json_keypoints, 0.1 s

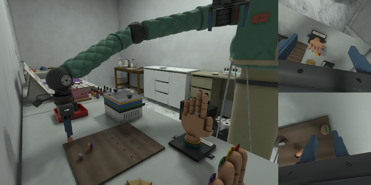R 958 -535 867, 0 1 -100, -24 -97 -1, 32. L 441 -134 1262, 0 0 -100, 0 100 0, 110. Base. Camera 1161 32 1167, -72 -64 -27, -66 75 -2
{"right": {"points": [958.8, -535.9, 986.8, 964.5, -509.7, 867.0, 952.2, -560.0, 866.6]}, "left": {"points": [441.6, -134.3, 1381.7, 441.4, -69.0, 1261.9, 441.4, -199.0, 1261.5]}, "base": [0.0, 0.0, 0.000]}

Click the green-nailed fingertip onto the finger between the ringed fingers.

{"right": {"points": [959.5, -535.0, 983.0, 964.9, -509.3, 863.1, 952.8, -559.7, 863.0]}, "left": {"points": [441.1, -134.3, 1381.9, 440.8, -68.9, 1262.1, 440.8, -198.9, 1261.7]}}
